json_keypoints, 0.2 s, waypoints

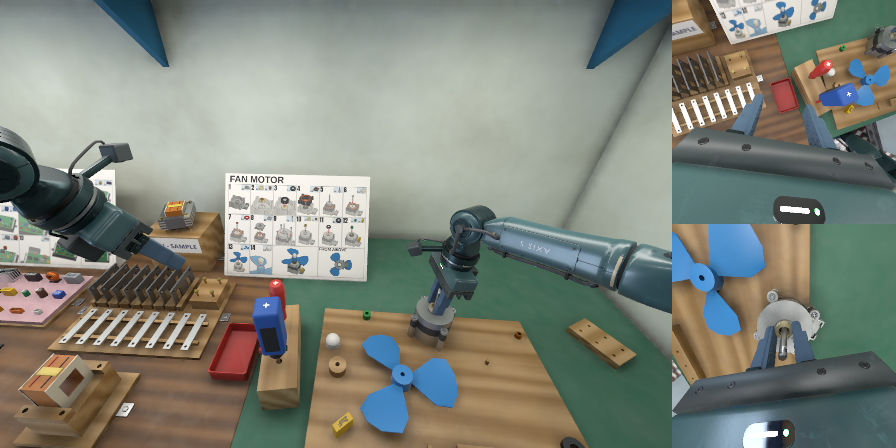R 554 -194 103, -2 13 -99, 99 10 -1, 23. L 445 288 312, 44 -25 -86, -50 -86 0, 56. Base. Camera 118 5 585, 84 4 -54, 5 -100 0
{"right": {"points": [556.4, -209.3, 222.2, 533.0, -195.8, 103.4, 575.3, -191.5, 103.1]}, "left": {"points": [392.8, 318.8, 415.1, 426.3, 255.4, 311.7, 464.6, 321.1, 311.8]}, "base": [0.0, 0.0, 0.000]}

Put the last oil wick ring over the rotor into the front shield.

{"right": {"points": [557.1, -206.5, 221.6, 538.8, -197.7, 102.2, 571.3, -194.4, 101.9]}, "left": {"points": [393.0, 318.7, 415.0, 426.5, 255.3, 311.6, 464.8, 321.1, 311.6]}}
